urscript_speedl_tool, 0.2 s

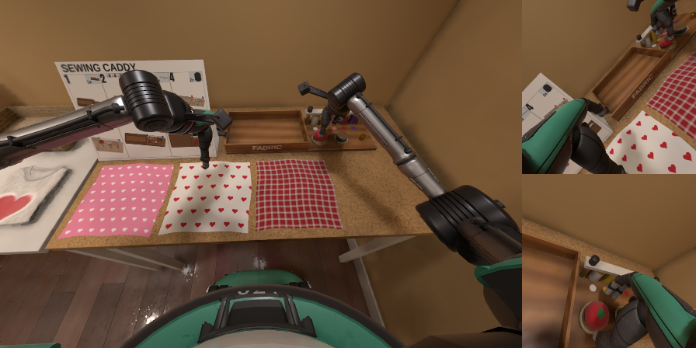R 228 419 492, 0 100 0, 41 0 91, 60, tips 15 9 124, 24 84 125, 6 84 125, -10 41 66, -21 39 60. L -122 341 321, 0 100 0, -23 0 -97, 96, tips 15 12 123, 24 -101 126, 7 -106 126, -10 -40 66, -21 -39 60. Base. Camera 1294, 0 82 57, 100 0 0

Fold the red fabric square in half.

speedl(in_tool([-0.002, -0.001, -0.024, 0.00, 0.00, 0.00]), a=5) # right
rq_move(95) # right
set_thumb([0.000, 0.000, 0.000]) # right
set_index([0.000, 0.000, 0.000]) # right
set_middle([0.000, 0.000, 0.000]) # right
set_ring([0.000, 0.000, 0.000]) # right
set_little([0.000, 0.000, 0.000]) # right
speedl(in_tool([0.000, 0.000, 0.000, 0.00, 0.00, 0.00]), a=5) # left
rq_move(0) # left
set_thumb([0.000, 0.000, 0.000]) # left
set_index([0.000, 0.000, 0.000]) # left
set_middle([0.000, 0.000, 0.000]) # left
set_ring([0.000, 0.000, 0.000]) # left
set_little([0.000, 0.000, 0.000]) # left
set_base([0.000, 0.000, 0.00])
